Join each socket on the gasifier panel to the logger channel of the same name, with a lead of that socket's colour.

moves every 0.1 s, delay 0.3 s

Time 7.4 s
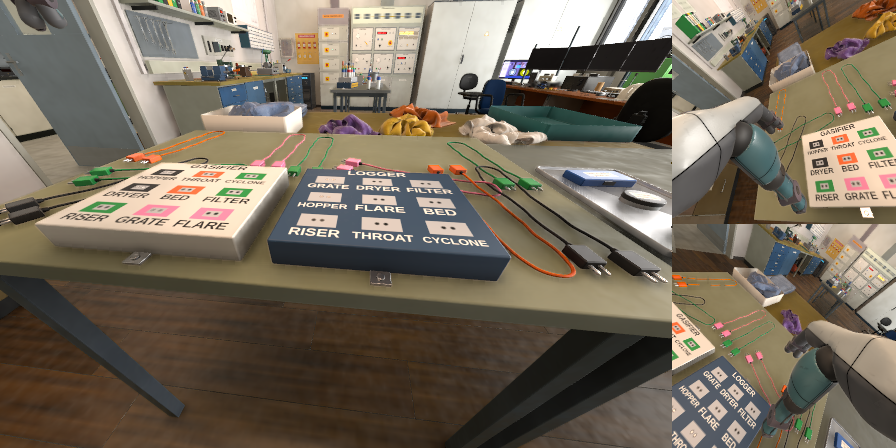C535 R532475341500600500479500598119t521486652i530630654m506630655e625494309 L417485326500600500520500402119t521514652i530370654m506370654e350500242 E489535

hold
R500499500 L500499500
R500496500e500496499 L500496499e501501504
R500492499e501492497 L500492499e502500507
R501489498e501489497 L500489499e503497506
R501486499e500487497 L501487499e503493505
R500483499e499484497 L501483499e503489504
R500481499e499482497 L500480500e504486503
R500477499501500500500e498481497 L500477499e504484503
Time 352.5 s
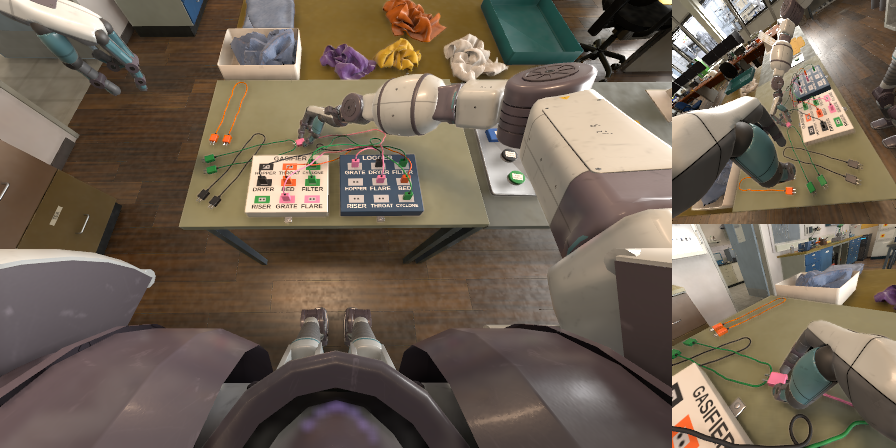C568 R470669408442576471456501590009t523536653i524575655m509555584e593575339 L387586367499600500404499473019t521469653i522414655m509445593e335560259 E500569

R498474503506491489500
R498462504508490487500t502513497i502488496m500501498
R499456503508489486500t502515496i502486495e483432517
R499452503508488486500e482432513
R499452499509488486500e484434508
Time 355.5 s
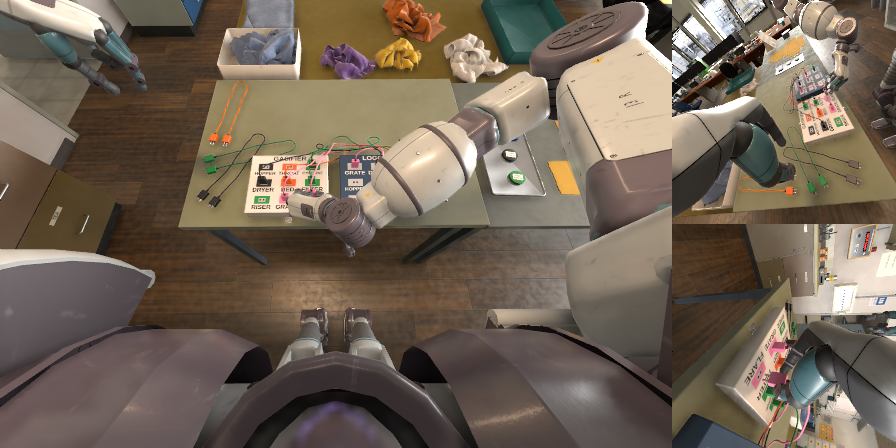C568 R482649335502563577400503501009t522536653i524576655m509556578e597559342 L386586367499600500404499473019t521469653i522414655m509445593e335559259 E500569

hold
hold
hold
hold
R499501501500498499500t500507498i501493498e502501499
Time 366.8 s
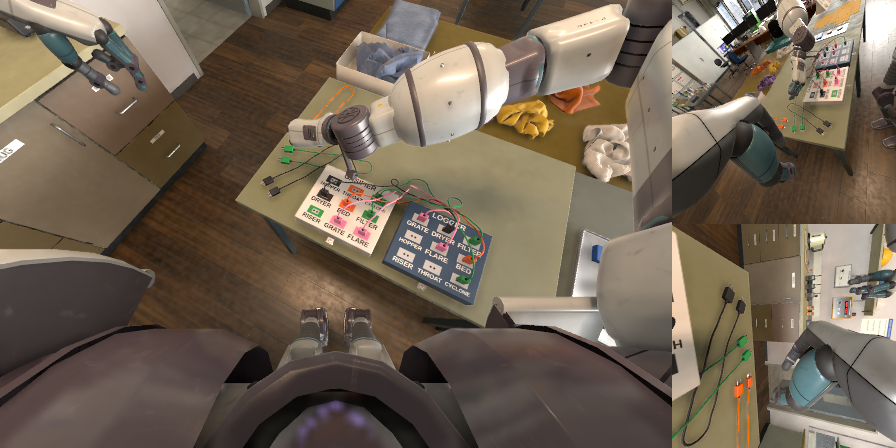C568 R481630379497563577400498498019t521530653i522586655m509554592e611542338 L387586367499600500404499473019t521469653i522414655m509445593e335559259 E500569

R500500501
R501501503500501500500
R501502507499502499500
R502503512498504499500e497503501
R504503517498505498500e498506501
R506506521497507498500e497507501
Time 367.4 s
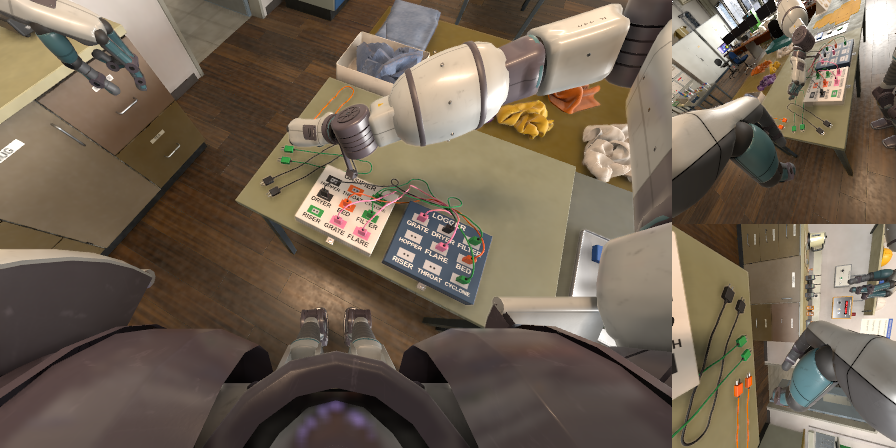C568 R481630379498563577400498499019t521530653i522586655m509554592e611542338 L387586367499600500404499473019t521469653i522414655m509445593e335559259 E500569

R506506525496508498500e495507502
R508505529495509498500e494506502
R509508529493510497500e493509503
R510508530492512497500e492510503
R510507531491512498500e492511503
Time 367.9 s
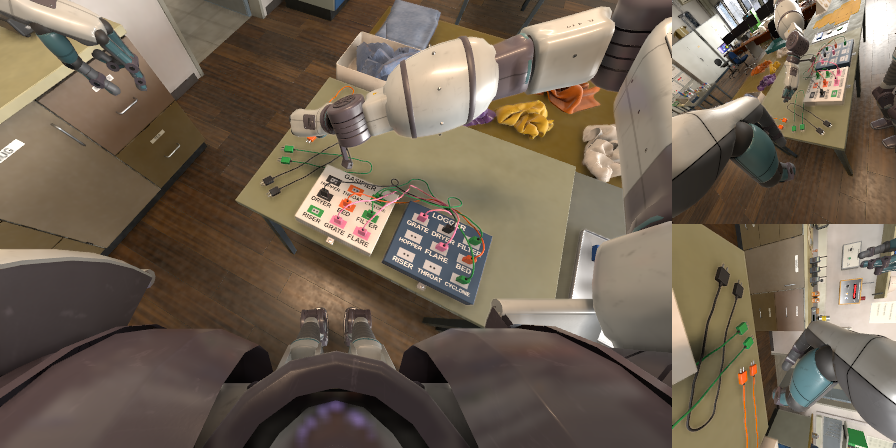C568 R483632388506566574400501508019t521530653i522586655m509554592e609544339 L387586367499600500404499473019t521469653i522414655m509445593e335559259 E500569

R511508530490512498500e492512502
R511509527488512499500e491513502
R510507525486512500500e491512502
R509508522485512501500e490513502
R507508520484512503500e490514502
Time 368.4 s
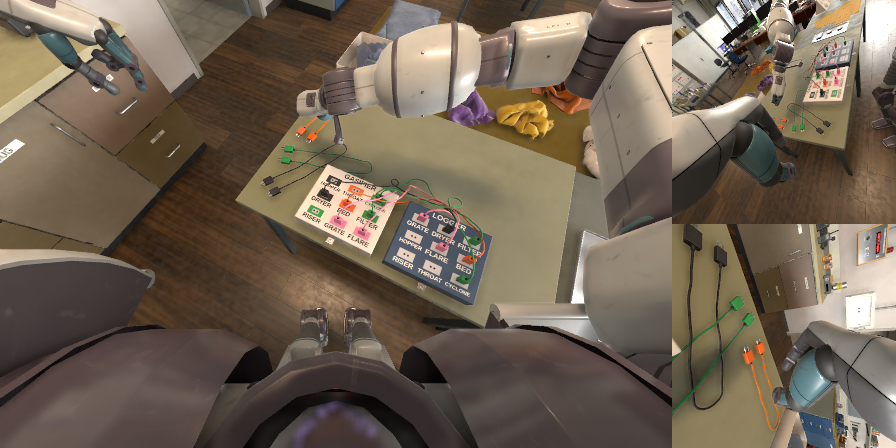C568 R490637405526577558405509529019t521530653i522586655m509554592e604550340 L387586367499600500404499473019t521469653i522414655m509445593e335559259 E500569

R506506517483511504500e491514502
R503505513482510506500e491514501
R501503510482509508500e491514501
R499499509482508509500e491513500
R497501505482507510500
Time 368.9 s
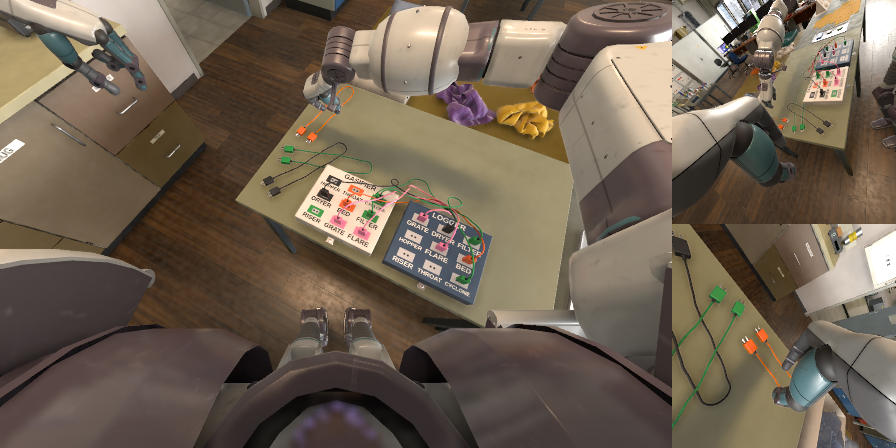C568 R495642415532591526413518545019t521530653i522586655m509554592e599557341 L387586367499600500404499473019t521469653i522414655m509445593e335559259 E500569

R494498505483506512500
R494494505484505513500
R493492505485505513500
R493492505487504513500e492510500
R494491505488504514500e493509499
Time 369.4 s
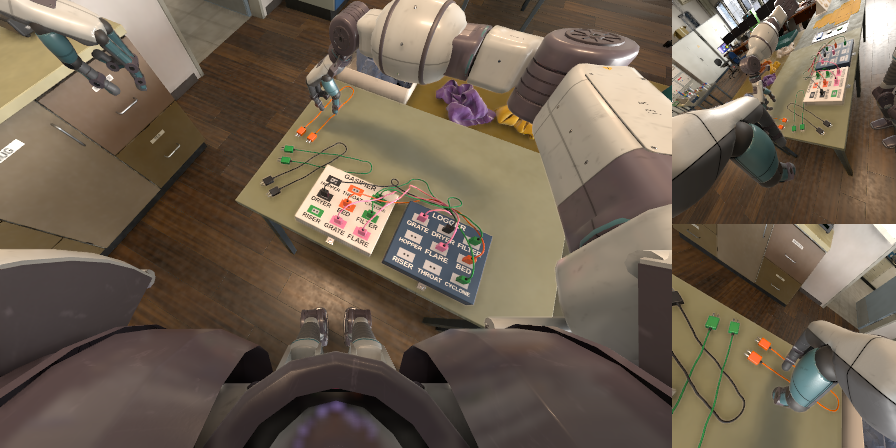C568 R493643417516598489416519551019t521530653i522586655m509554592e594564342 L387586367499600500404499473019t521469653i522414655m509445593e335559259 E500569

R495490505489503514500e494509499
R495490505491503513500e495509499
R496492505493503511500e495509499
R497492505494502509500e496507499
R498492504495502508500e497505500
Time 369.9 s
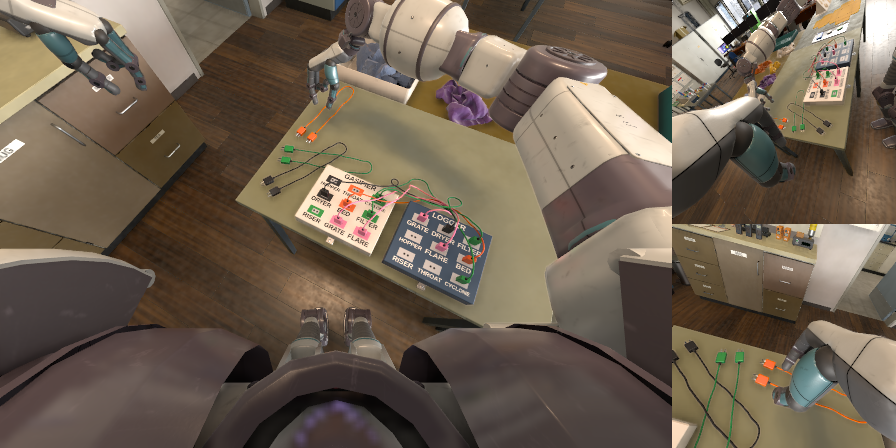C568 R489637419490593465416511553019t521530653i522586655m509554592e589570341 L387586367499600500404499473019t521469653i522414655m509445593e335559259 E500569

R499495502496502506500e498504499
R500495502498501504500e499502499
R500498501499500502500e499501500
R500503500e499502500
hold
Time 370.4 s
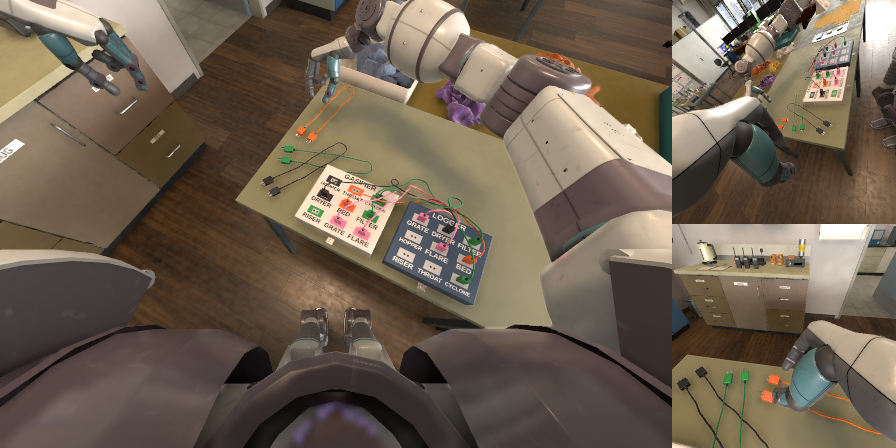C568 R486633421473586456417503556019t521530653i522586655m509554592e588573341 L387586367499600500404499473019t521469653i522414655m509445593e335559259 E500569

hold
hold
hold
R500510500
R500522500
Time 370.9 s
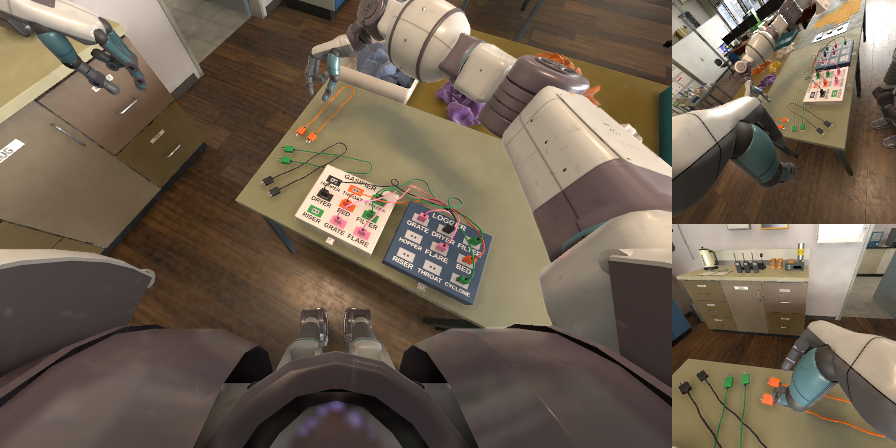C568 R486632422472585455417502556019t521530653i522586655m509554592e587574341 L386586367499600500404499473019t521469653i522414655m509445593e335559259 E500569

R499539499
R499547501e485521496
R499549500500501501500e483520496
R499542500
R500528500501500500500
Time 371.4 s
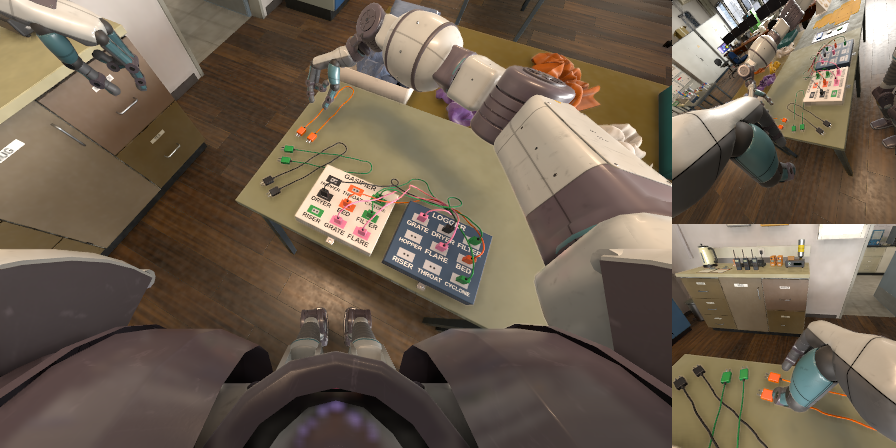C568 R486642421472585455417502556019t521530653i522586655m509554592e584579340 L387586367499600500404499473019t521469653i522414655m509445593e335559259 E500569

R500518499
R500508500
R500503501
R500501501
R500501500
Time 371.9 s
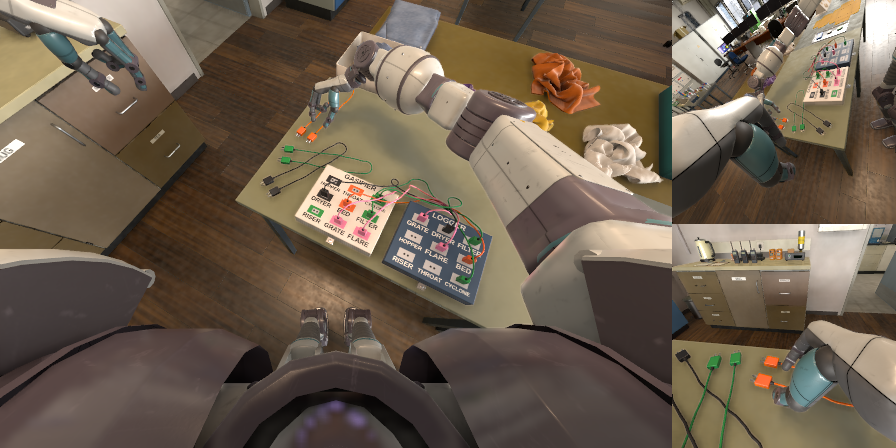C568 R486660421471584455417501556019t521530653i522586655m509554592e576587338 L387586367499600500404499473019t521469653i522414655m509445593e335559259 E500569

L500500500
hold
hold
R496502495498500501500
R491506490496500503500
R488511486494501504500
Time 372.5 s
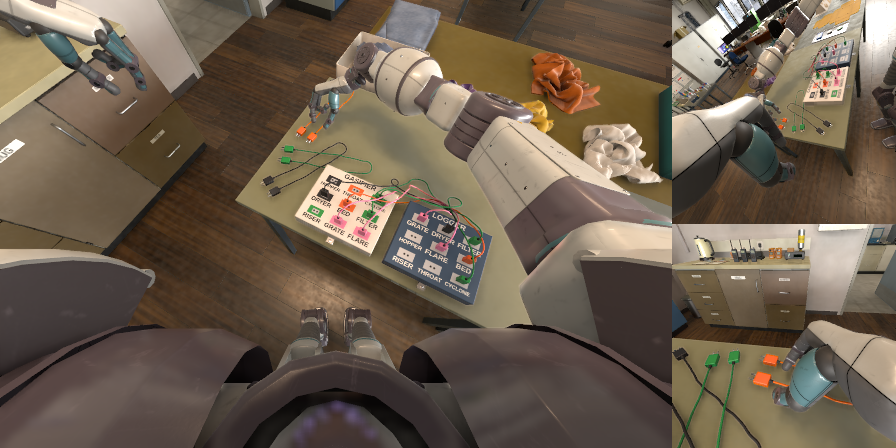C568 R486662421471585455417501556019t521530653i522586655m509554592e576587338 L387586367499600500404499473019t521469653i522414655m509445593e335559259 E500569

R488514485494501504500
R491513490495500503500
R496510495496500503500
R499506499
hold
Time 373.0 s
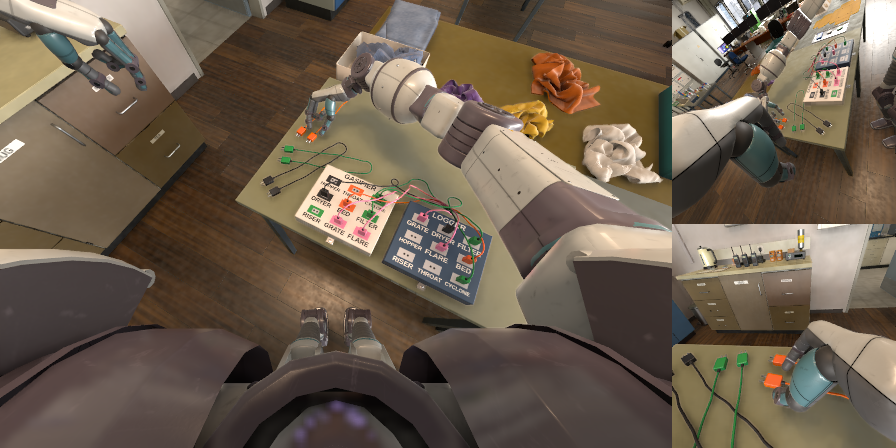C568 R481666416467580450418501557019t521530653i522586655m509554592e573592336 L387586367499600500404499473019t521469653i522414655m509445593e335559259 E500569

hold
hold
hold
R500501500
R500502500
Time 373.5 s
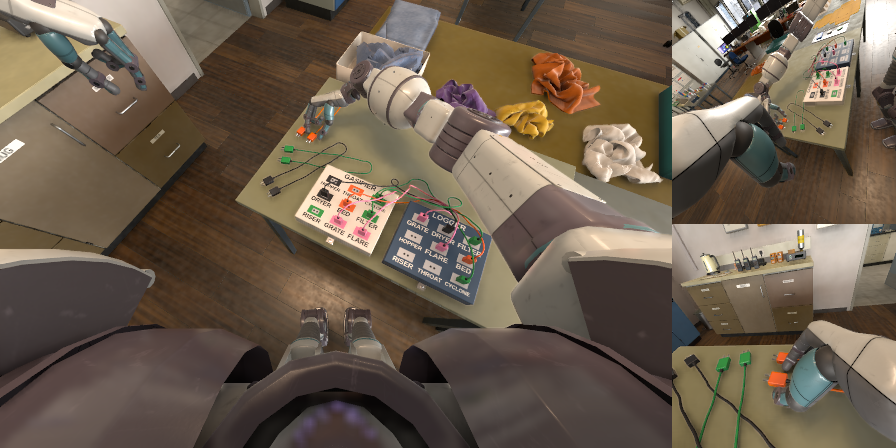C568 R480669414464577447418501557019t521530653i522586655m509554592e570594336 L386586367499600500404499473019t521469653i522414655m509445593e335559259 E500569

R500503500
R500500500
hold
hold
hold
hold
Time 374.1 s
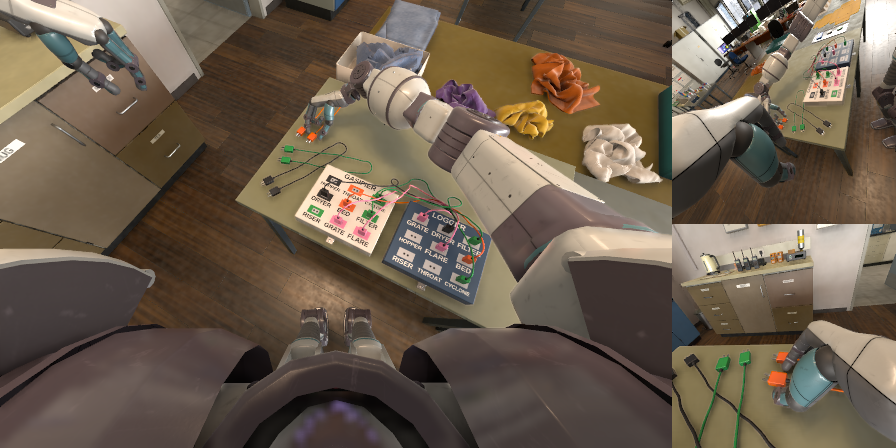C568 R480669415464577447418501557019t522530653i522586655m509554592e569594336 L387586367499600500404499473019t521469653i522414655m509445593e335559259 E500569

hold
Ri500499500
Rt500504500i501496500
hold
Rt500504500i500495500
Rt500503500i500496500
Rt499503500i500496500
Rt500503500i501495500
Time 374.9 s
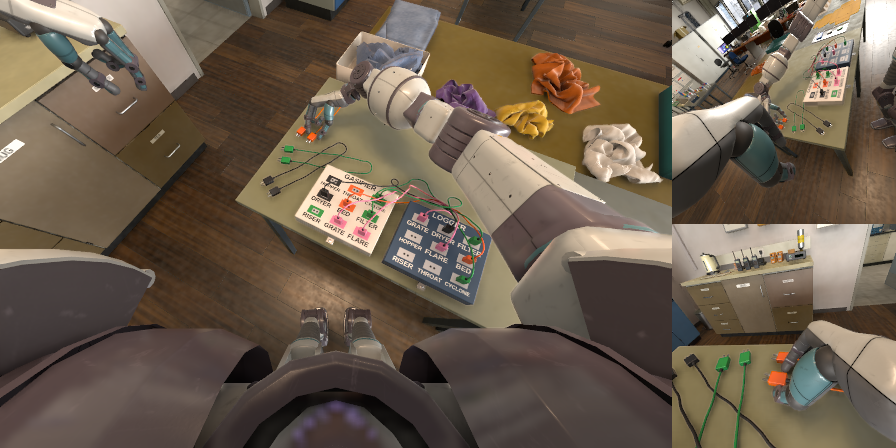C568 R480669414464577447418501557014t522534653i523582655m509554592e570594335 L387586367499600500404499473019t521469653i522414655m509445593e335559259 E500569

Rt500501500i500498500
R500502500t501506498i501493498m500500498
Rt501512497i502488496m500499496
R500502500t501514496i502487495
R500502500t500515496i502487496m500500496
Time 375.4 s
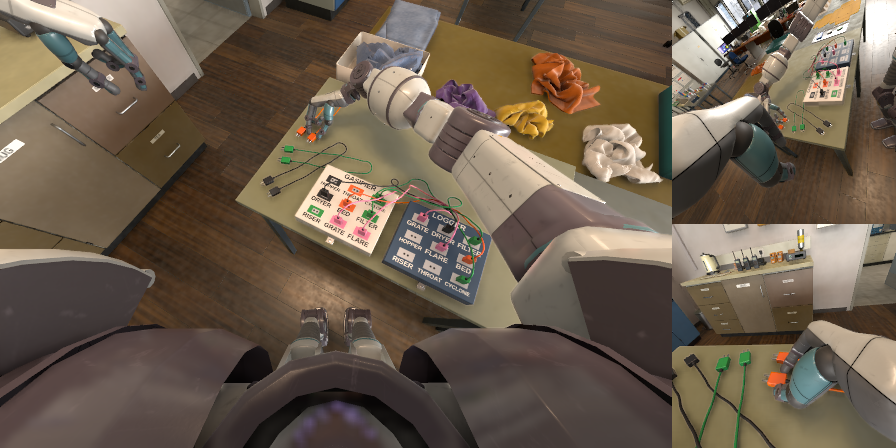C568 R480669414464577447418501557010t522536653i523578655m509554592e570594336 L387586367499600500404499473019t521469653i522414655m509445593e335559259 E500569

Rm500500496
R500503500m500500496
Rm500500496
hold
Rm500500496
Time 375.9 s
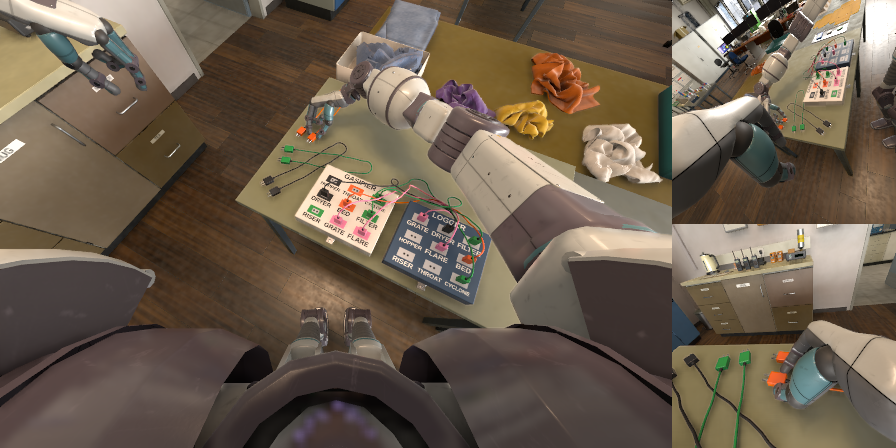C568 R480669415465577447418501557008t523537653i524577654m509554586e569594336 L386586367499600500404499473019t521469653i522414655m509445593e335559259 E500569

hold
R499502499500500500500
Rm500501498
hold
R500499500
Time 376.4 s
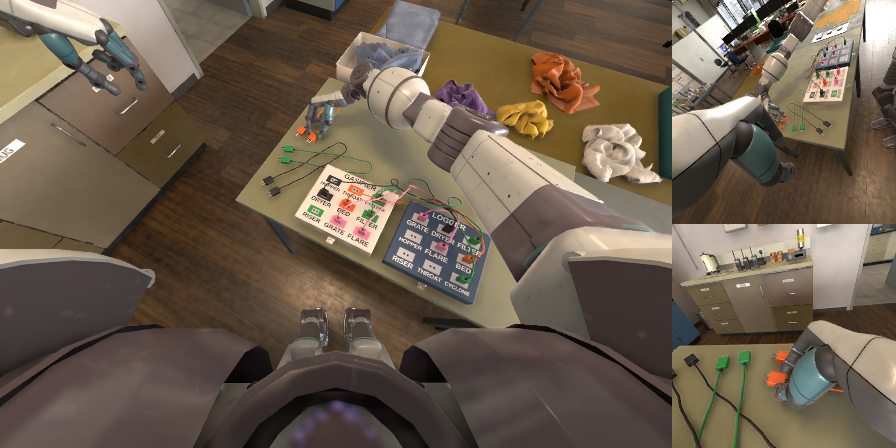C568 R480669415465577447418502557008t523537653i524577654m509554580e569594336 L387586367499600500404499473019t521469653i522414655m509445593e335560259 E500569

R499492500504499497500
R499482500510499494500
R500467500514499492500
R500457498515498491500e539468506
R500451497515498490500
R501450496515498490500
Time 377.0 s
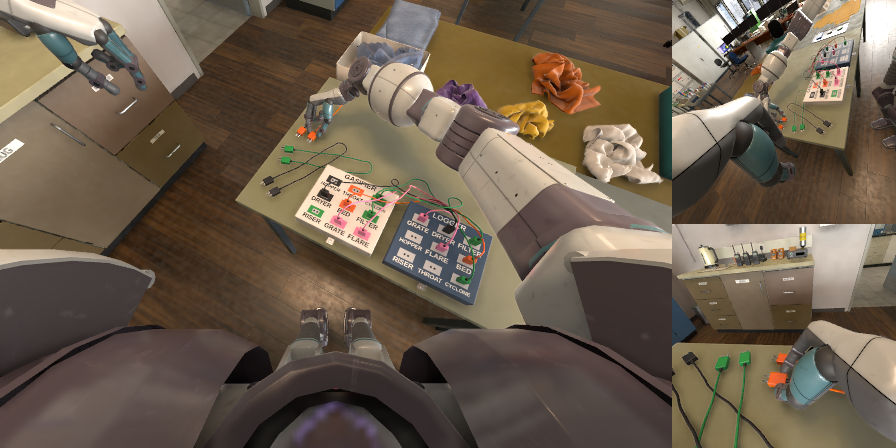C568 R480666414469582452417502556008t521537652i524577654m509555579e575592335 L387586366500600500404500473019t521469653i522414655m509445593e335559259 E500569

R505455488515498490500
R510460479516498490500e539460498
R517472468516498491500e541465493
R520484460515498491500t503514497m500501500
R520493456515498491500
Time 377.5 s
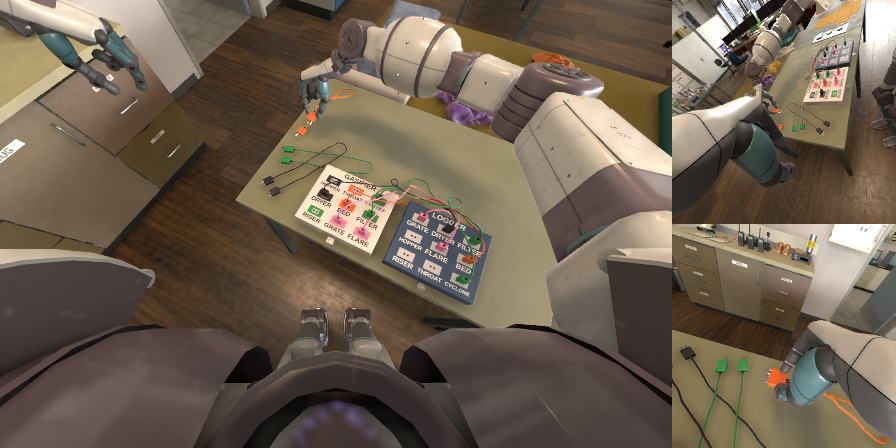C568 R482641413487597477416501554008t520537652i524577654m509555579e595572339 L387586367500600500404500473019t521469653i522414655m509445593e335559259 E500569

R519494456516498490500
R519496457516498490500
R519498457515497490500
R519499456515497491500e522502484
R519498457516498491500
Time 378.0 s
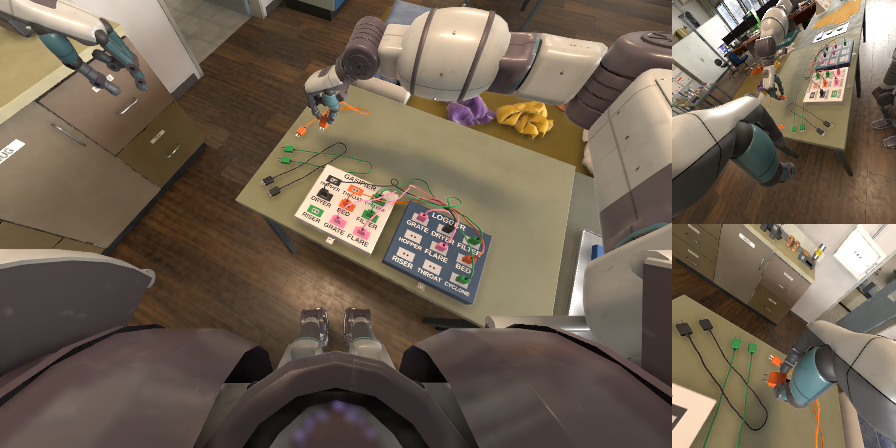C568 R493632394505600508414500551009t521537653i524577654m509556579e616560332 L386586367500600500404500473019t521469653i522414655m509445593e335559259 E500569

R520499457516498490500
R520500456516498490500
R519501456517498491500e512513485
R519502457517498491500e509515487
R517502461517499490500e505518489
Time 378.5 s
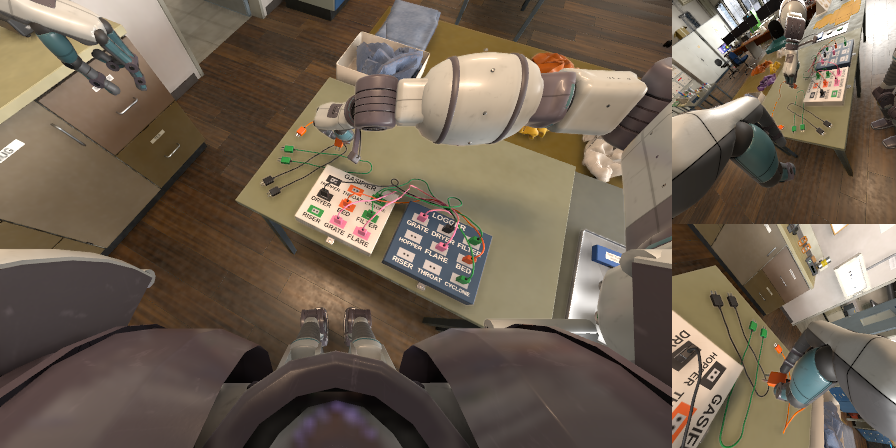C568 R504631372520590538412500548009t521537653i524577654m509556579e628562323 L386586367500600500404500473019t521469653i522414655m509445593e335559259 E500569

R514504465516499490500e500521491
R510502473514499492500e498518494
R507504480510499494500e497517497
R504503489506500496500e497511499
R502501496503500498500t503512497i501489497
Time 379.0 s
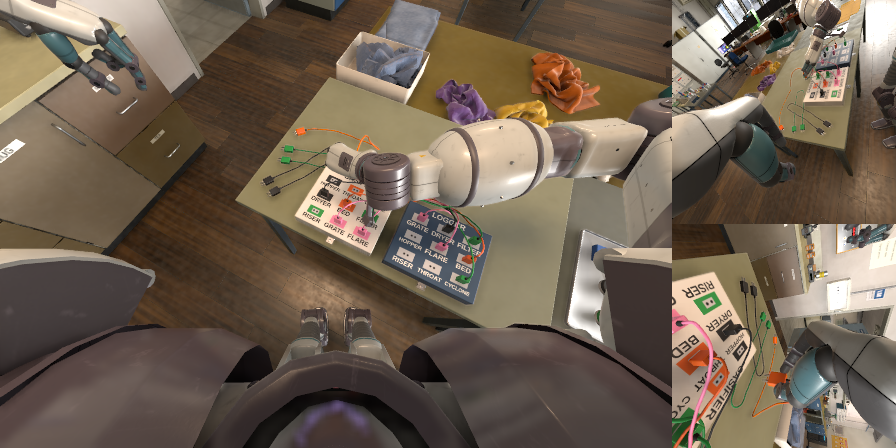C568 R514630351531569565410498545009t521537653i524577654m509556579e634571315 L386586367500600500404500473019t521469653i522414655m509445593e335559259 E500569

R500501499t503507498i501493498m500500499
R500502499500500499500t503506499i501495499
Rt502506499
Rt500506499m500500501
hold
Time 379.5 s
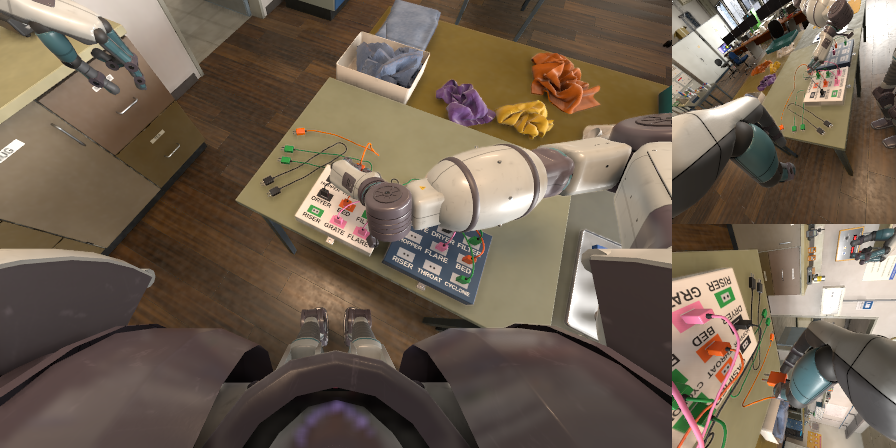C568 R517631345534560572410499544009t522537653i523577655m509556579e633576314 L386586367499600500404499473019t521469653i522414655m509445593e335559259 E500569

hold
hold
R494501505
R489504508500501499500
R491511500499501499500
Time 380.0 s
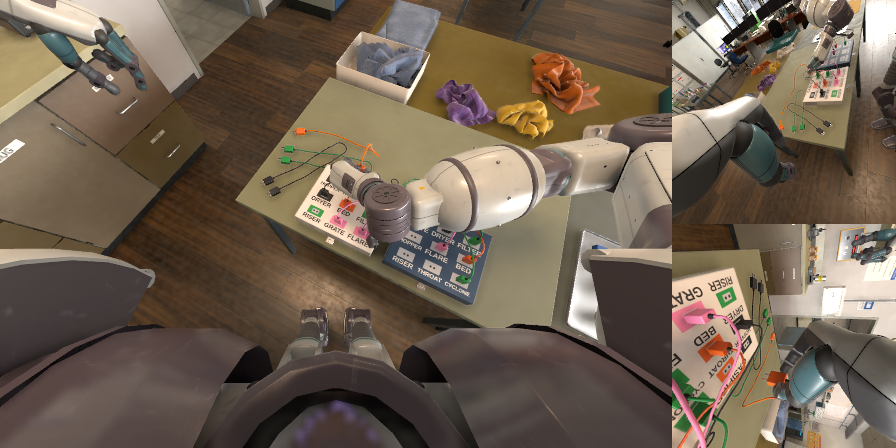C568 R517631345535560572410499544010t523537653i524578655m509556579e633576314 L387586367499600500404499473019t521469653i522414655m509445593e335559259 E500569

R497518490499501499500
R501523488499500499500e495513497
R502527491500500499500e496512497
R503528494500500499500t501507498i501493498e497513495
R503528495499501499500t500506498i500494498e498512494
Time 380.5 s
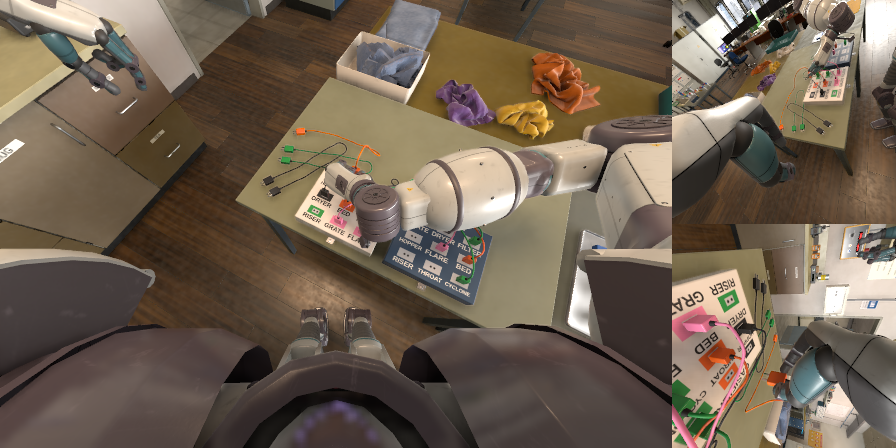C568 R514635345536560571411501545010t523537653i524578655m509556579e629580315 L387586367500600500404499473019t521469653i522414655m509445593e336559259 E500569

R503520501499501499500
R504512507499500499500t499506499i501493499
R504506507499500499500
R503501506
Rt501508498i501492498
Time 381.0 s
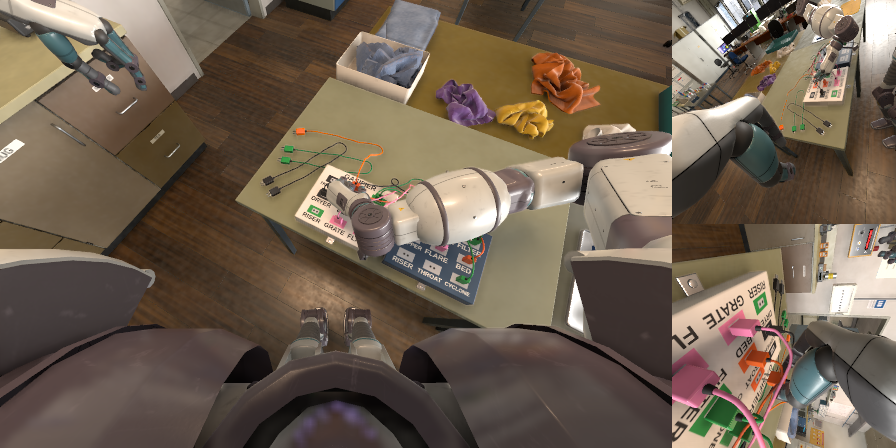C568 R515649342538560570411503546010t522537653i523578654m509556579e627586313 L386586367499600500404499473019t521469653i522414655m509445593e335559259 E500569

R500500501
hold
hold
hold
R500501500501500502500
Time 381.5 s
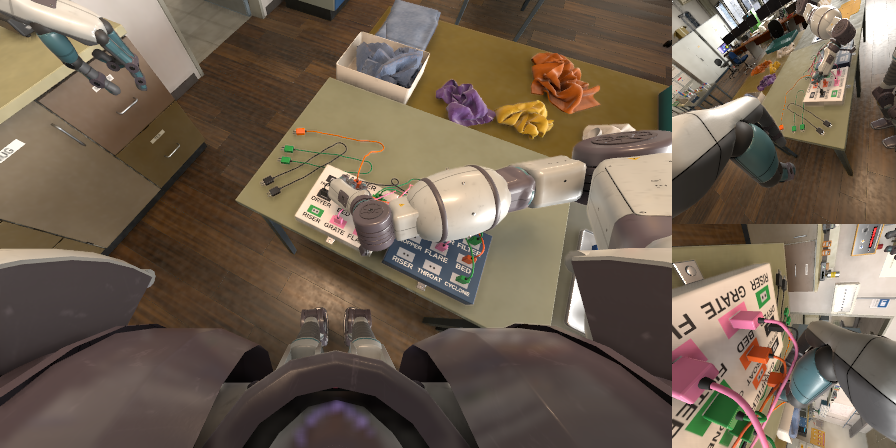C568 R516651345539560570411504546010t521537653i524577655m509556579e628585313 L387586367499600500404499473019t521469653i522414655m509445593e335560259 E500569

R500503499503501506500
R500505499503501507500
R500505500502500504500t501510498i501490497
R500504500t501509498i501491497
R500504500i501491498
hold
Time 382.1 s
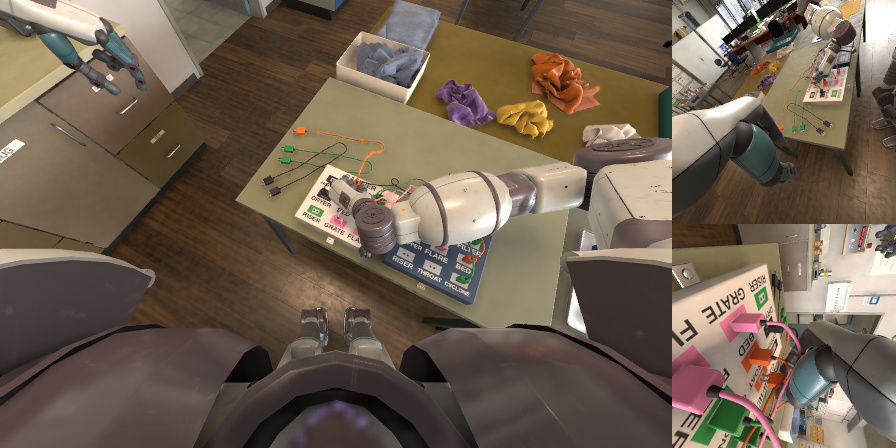C568 R516652345536561571412497547010t521537653i524577655m509556579e630587310 L387586367500600500404500473019t521469653i522414655m509445593e335560259 E500569

R500502500t501510498
Rt502512497i502488496
Rt502513497i502486496
Rt503515496i503484495
Rt503517496i503483495
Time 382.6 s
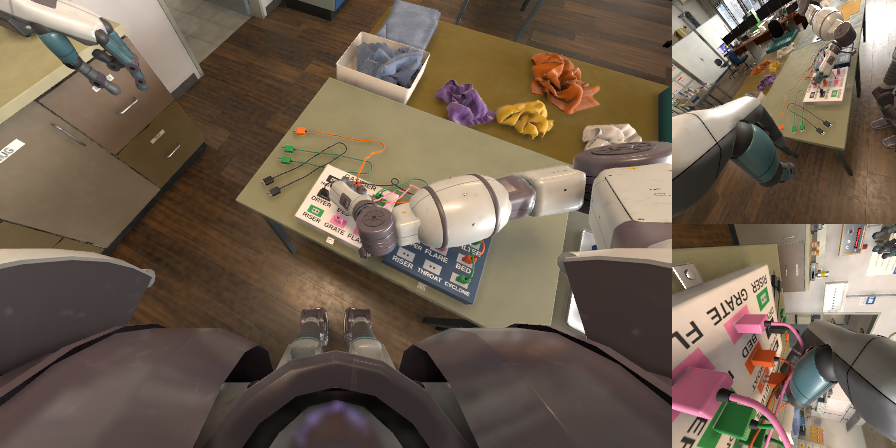C568 R516653345535561572412496546009t520537653i523577655m509556579e630588310 L387586367499600500404499473019t521469653i522414655m509445593e335560259 E500569

Rt503518495i503481494
R501502501500501500500
R500503501500503500500
R500503501500504500500
hold
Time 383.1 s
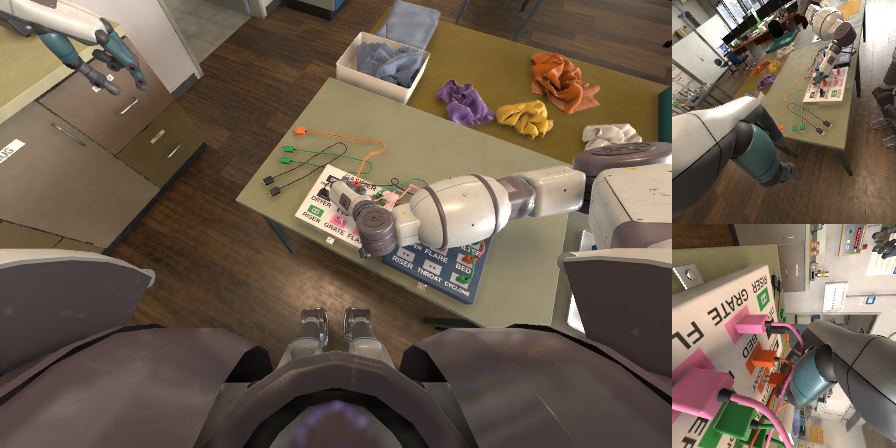C568 R516653344535561572412496546008t520538653i524577655m509556579e630588310 L387586367499600500404499473019t521469653i522414655m509445593e335560259 E500569

hold
hold
R501504501501500501500
R501506501501501501500e500501500
R502507501501501501500
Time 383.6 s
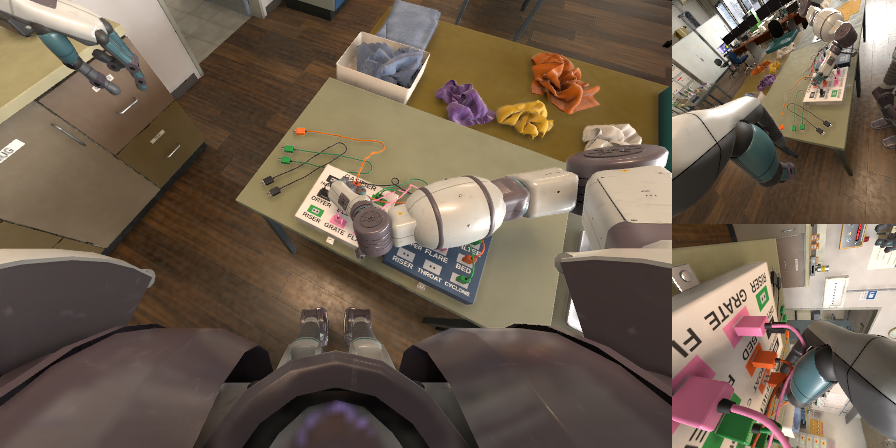C568 R516654345537561570413496550008t520538653i523577655m509556579e628590310 L387586367499600500404499473019t521469653i522414655m509445593e335560259 E500569

R502507501501501501500
R502508500500501501500
R502508501500502501500
R503508502500501501500
hold
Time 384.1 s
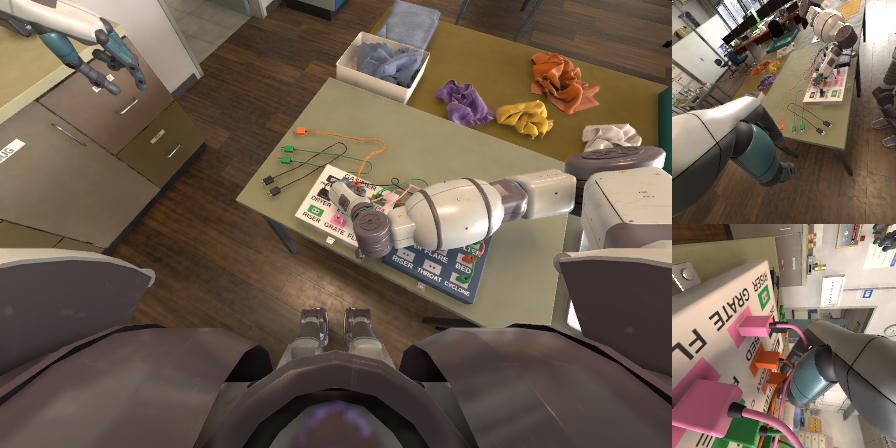C568 R516655345537560571414493551008t519538653i523577655m509556579e628591310 L387586367499600500404500473019t521469653i522414655m509445593e335560260 E500569

hold
hold
hold
hold
R502506502500501500500
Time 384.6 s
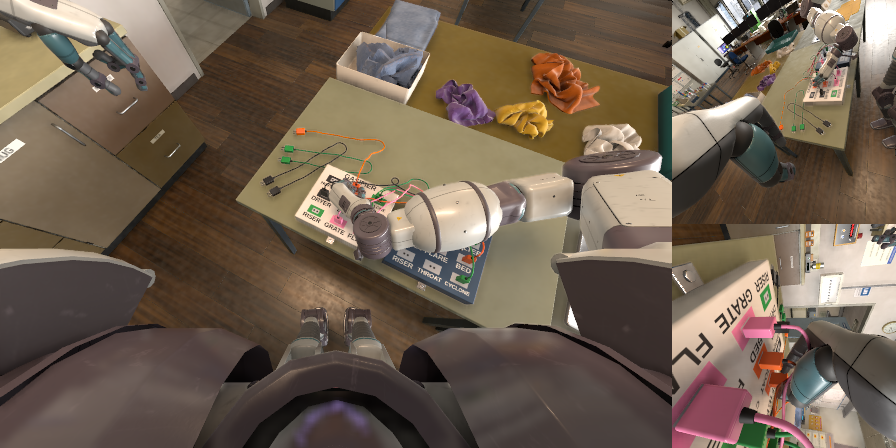C568 R516656345537560571415491552008t518539653i523577655m509556579e628592309 L387586367500600500404499473019t521469653i522414655m509445593e335560260 E500569

R503507502500501501500
R503507502
R503507502
hold
hold
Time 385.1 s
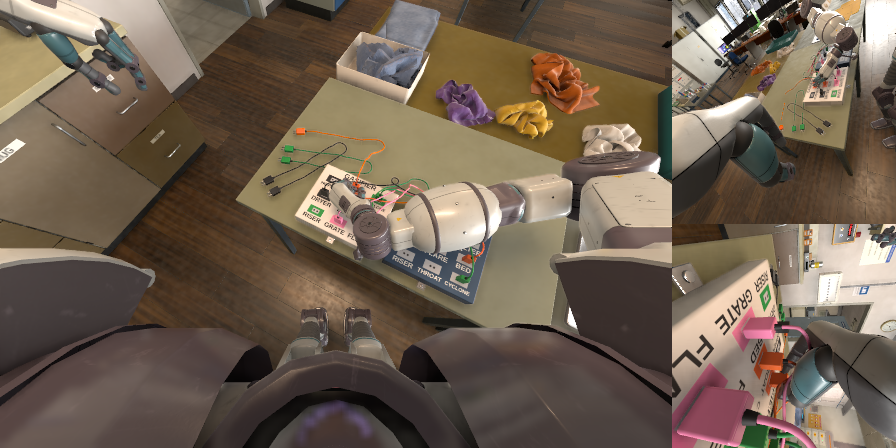C568 R516657345536560571415490552008t518539652i523577655m509556579e628592309 L387586367499600500404500473019t521469653i522414655m509445593e335560260 E500569

hold
R502505502t506515496i503482494
R501503501t505507498i501492497m500498504
R501501501t505496500i500503499m500499510
R500499500500500500500t504492501i499508500m500499511
R500490500t503492501i499508500e500495504
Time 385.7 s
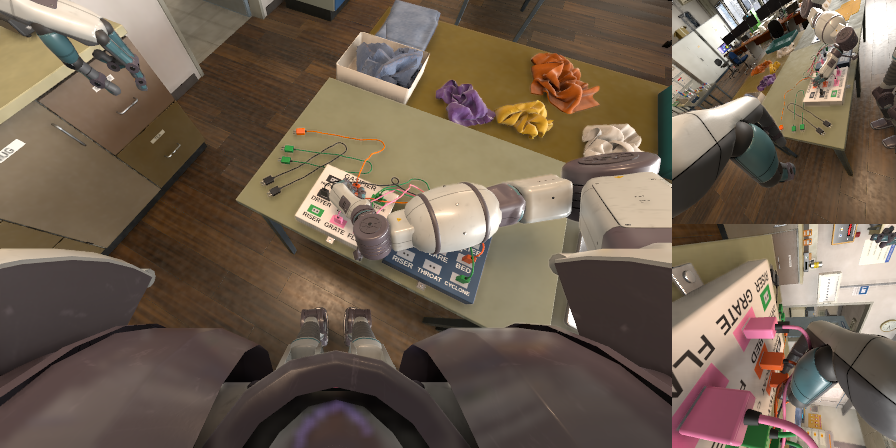C568 R516657345536560571415490552008t517539652i523577655m509556579e628592308 L387586367500600500404500473019t521469653i522414655m509445593e335560260 E500569

R499479500t501493501m500499504e501491506
R496465498t501495500i500501500m500500503e499488508
R493455496t501498500e496488511
R492455493t500501500e494489512
R493462492e493492511
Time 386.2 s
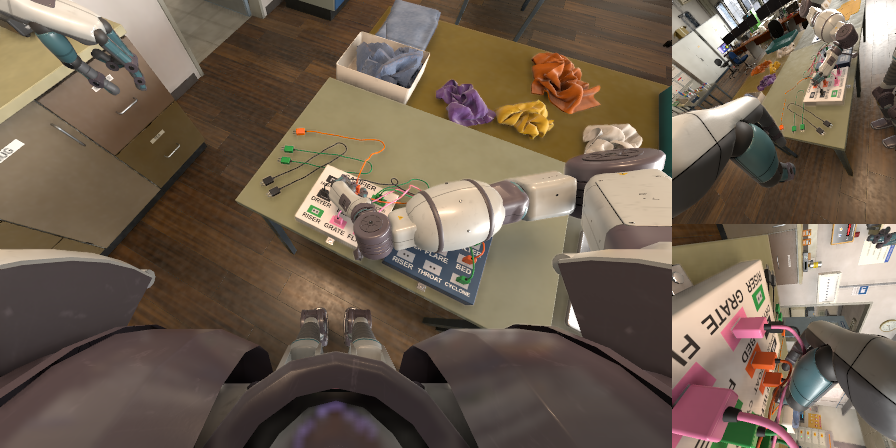C568 R516653344536560571415490552018t521531653i523585655m509554591e629590309 L386586367499600500404499473019t521469653i522414655m509445593e335559259 E500569

R497473491e495495507
R500486492
R501495495t500501500
hold
hold
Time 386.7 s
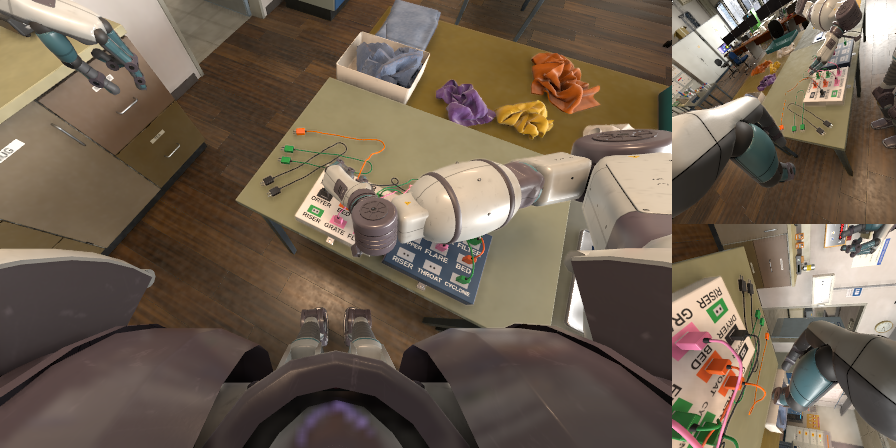C568 R513631341536561571415490552020t522530653i523586655m509554593e627585314 L387586367500600500404500473019t521469653i522414655m509445593e335559259 E500569

hold
hold
hold
R491500508495502502500
R481500516490504505500
R473500518486505508500e481499516
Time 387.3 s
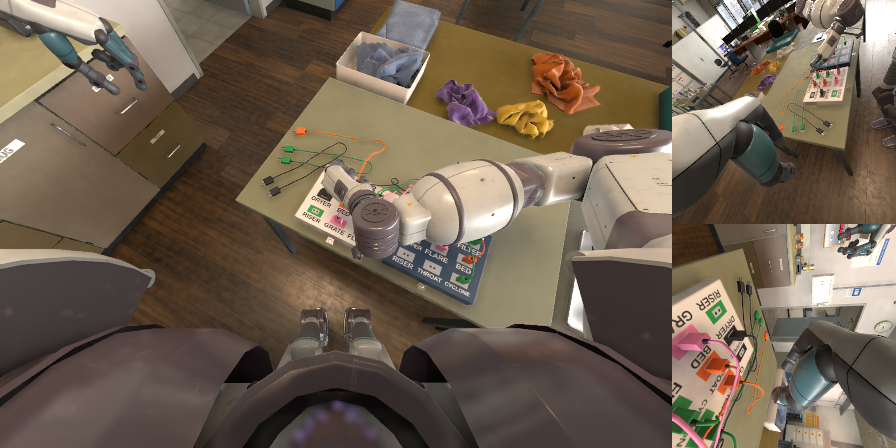C568 R513629340536560571415490552019t522530653i523586655m509554593e627585315 L387586367499600500404499473019t521469653i522414655m509445593e335559259 E500569

R469502515484505510500e480501515
R468502514484505511500e480503513
R468502513485505511500e480505511
R468501513485505511500e481506509
R468502513485505512500e482508506
